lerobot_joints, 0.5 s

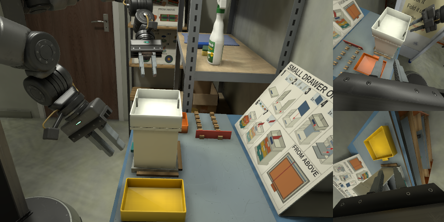R joints 99 5 -120 99 -43 -32 70, 602 16 972, 57 27 -77, -74 -22 -63, 28. L joints 111 74 -122 120 -29 5 -96, 517 318 1064, 46 -58 -67, -79 -62 0, 29. Torso joints 792. Base. Camera 925 -363 1332, -39 80 -46, 89 46 4
{"right_j1.pos": 98.9, "right_j2.pos": 5.0, "right_j3.pos": -119.9, "right_j4.pos": 98.8, "right_j5.pos": -43.1, "right_j6.pos": -31.6, "right_j7.pos": 70.1, "right_grip.pos": 25, "left_j1.pos": 110.6, "left_j2.pos": 73.8, "left_j3.pos": -121.6, "left_j4.pos": 119.9, "left_j5.pos": -29.4, "left_j6.pos": 4.8, "left_j7.pos": -95.9, "left_grip.pos": 26, "t1.pos": 792.0, "forward.pos": 0.0, "left.pos": 0.0, "turn_left.pos": 0.0}

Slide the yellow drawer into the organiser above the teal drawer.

{"right_j1.pos": 100.8, "right_j2.pos": 8.1, "right_j3.pos": -125.6, "right_j4.pos": 96.4, "right_j5.pos": -33.9, "right_j6.pos": -29.2, "right_j7.pos": 34.3, "right_grip.pos": 23, "left_j1.pos": 110.7, "left_j2.pos": 73.7, "left_j3.pos": -121.5, "left_j4.pos": 119.9, "left_j5.pos": -29.5, "left_j6.pos": 4.7, "left_j7.pos": -95.7, "left_grip.pos": 26, "t1.pos": 791.1, "forward.pos": -0.1, "left.pos": 0.0, "turn_left.pos": 0.0}
